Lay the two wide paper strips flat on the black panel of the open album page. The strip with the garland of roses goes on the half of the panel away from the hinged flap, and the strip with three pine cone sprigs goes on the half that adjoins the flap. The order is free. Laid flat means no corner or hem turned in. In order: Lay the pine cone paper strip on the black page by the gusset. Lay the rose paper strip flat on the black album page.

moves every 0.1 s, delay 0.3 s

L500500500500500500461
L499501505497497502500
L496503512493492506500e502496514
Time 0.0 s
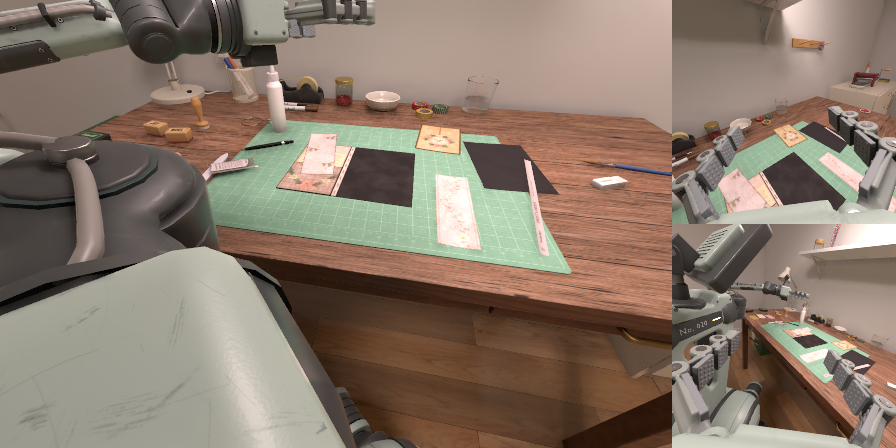C541 R577515245431507572572507569116e596588175 L503512371577507563563480425116e386519283

L495505514490490508500e504496521
L495505513489489509500e504493524
L496506511489489509500
L496508509490489508500
L496511507490489508500
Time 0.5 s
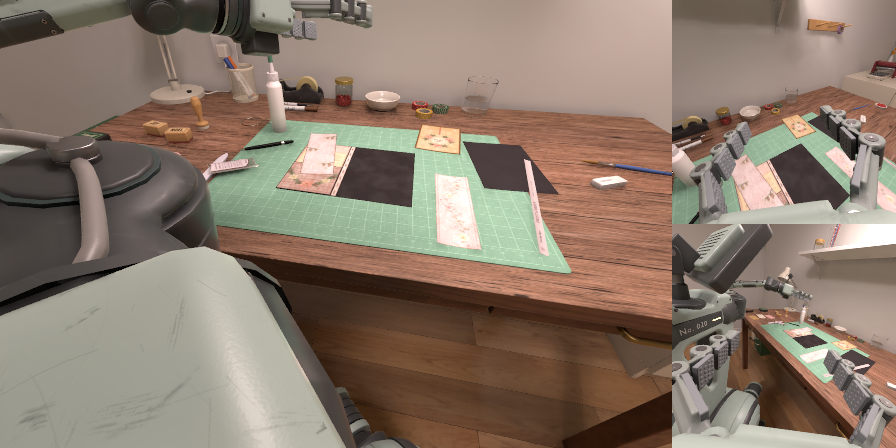C541 R577515245431507572572507569116e596588175 L501513376568522570573478436093e387517289

L497513506489489509500
L497515505489489509500
L496518504490489509500
L495520503490489508500e515485523
L495523503490489508500
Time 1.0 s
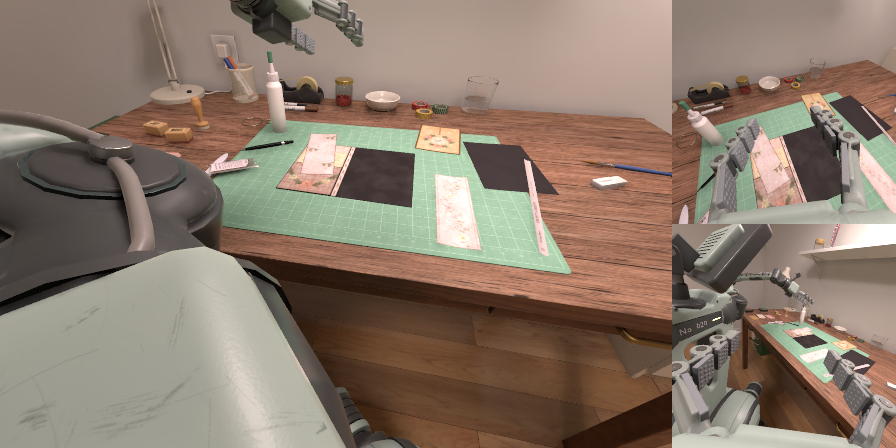C541 R577515245431507572572507569116e596588175 L499519380546547575589481458077e392506301

L495526506489489509500
L494528510489489509500
L493533513490490508500
L492539515491490507500
L492540515493493506500
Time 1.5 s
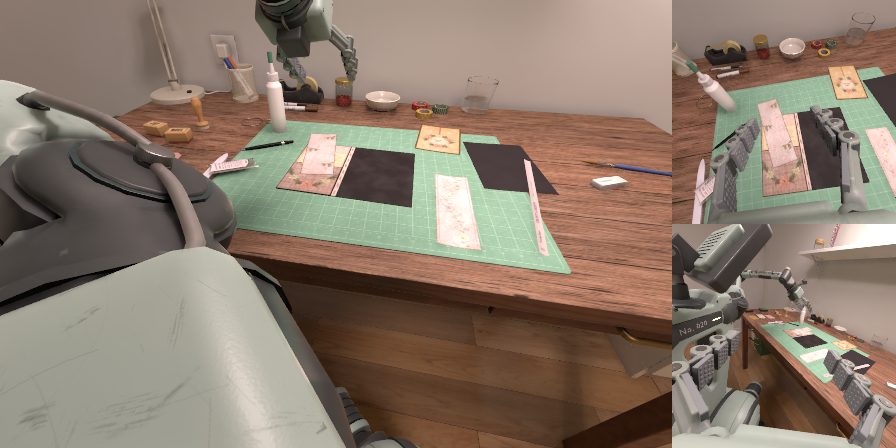C541 R577515245431507572572507569116e596588175 L496534383518570570598492483077e403496317

L494536512496496504500
L496525507
L498513504
L499505502500500500500
L500502500
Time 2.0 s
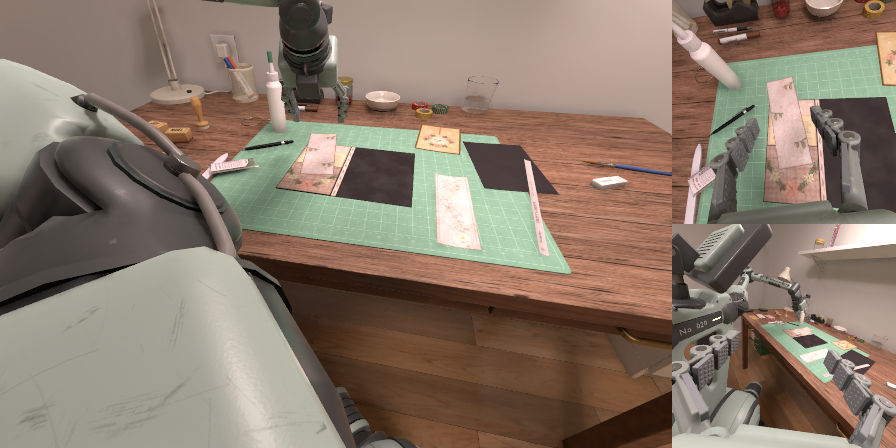C541 R577515245431507572572507569116e596588175 L492552390503578563600500495077e409496326

L500501500
hold
hold
L500501501
L500508506
L501517512
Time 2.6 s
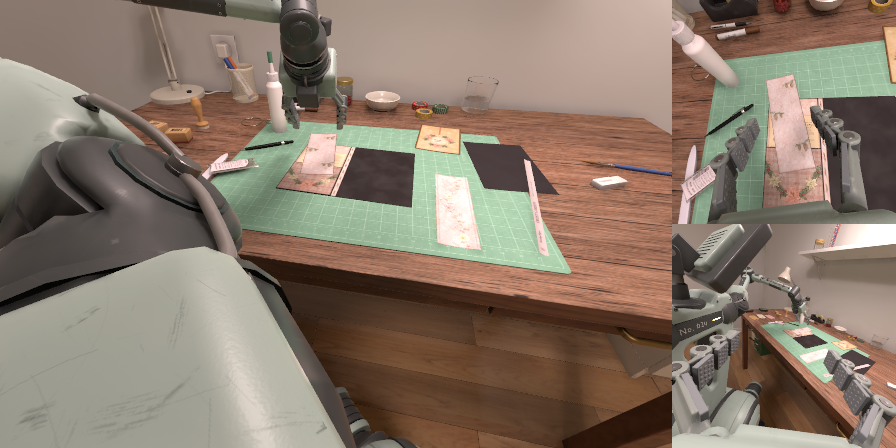C541 R577515245431507572572507569116e596588175 L492555391503578563600500495077e410496326

L501523516
L501523516500499500500
L501519512
L501515507
L500511503
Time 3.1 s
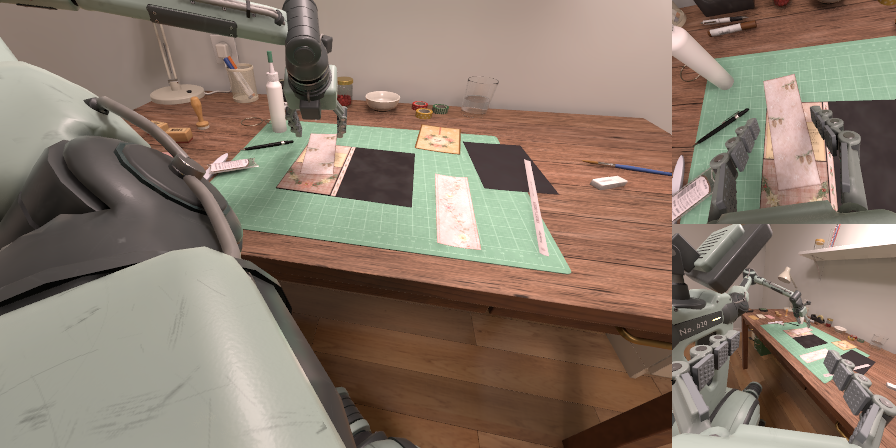C541 R577515245431507572572507569116e596588175 L492562397503578562600500495077e411498329

L499509502
L500509501
L500508500
L500505499
hold
